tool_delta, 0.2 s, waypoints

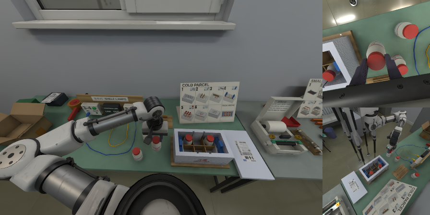R -26 496 280, 0 100 0, -100 0 4, 38. Base. Camera 661, 0 70 72, 100 0 0

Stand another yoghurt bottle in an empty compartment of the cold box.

R501474461500500500495 B500500500
